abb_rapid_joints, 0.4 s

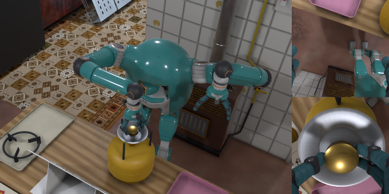R joints 129 44 -80 88 111 -93 -68, 488 -14 284, 0 0 -100, -77 64 0, 43, tips 0 -30 145, 12 30 146, -12 31 146. L joints 137 93 -74 104 -58 115 -41, 394 318 417, 0 0 -100, 0 -100 0, 126, tips 0 75 145, 12 -74 147, -12 -74 147. Torso joints 413. Base. Camera 1617 259 1524, -73 -15 -66, -25 96 7
T_ROB_R: MoveAbsJ [129.4,43.8,-79.8,87.9,110.6,-93.0,-67.5], vmax, fine, tool0;
T_ROB_R: g_MoveTo 42.6;
T_ROB_R: Set_thumb [0.0,-29.5,144.8];
T_ROB_R: Set_index [11.5,29.7,146.2];
T_ROB_R: Set_middle [-11.5,30.7,146.1];
T_ROB_L: MoveAbsJ [137.3,93.0,-74.5,104.1,-58.3,115.2,-41.2], vmax, fine, tool0;
T_ROB_L: g_MoveTo 126.1;
T_ROB_L: Set_thumb [0.0,75.1,145.4];
T_ROB_L: Set_index [11.5,-74.1,146.5];
T_ROB_L: Set_middle [-11.5,-74.1,146.5];
Set_torso [413.4];
Set_base [0.0,0.0,0.0];

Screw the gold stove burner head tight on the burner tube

T_ROB_R: MoveAbsJ [133.0,44.4,-85.1,88.0,114.0,-89.4,-16.7], vmax, fine, tool0;
T_ROB_R: g_MoveTo 27.8;
T_ROB_R: Set_thumb [0.0,-4.1,135.6];
T_ROB_R: Set_index [11.5,7.8,140.2];
T_ROB_R: Set_middle [-11.5,9.2,140.0];
T_ROB_L: MoveAbsJ [137.2,92.9,-74.5,104.0,-58.3,115.2,-41.2], vmax, fine, tool0;
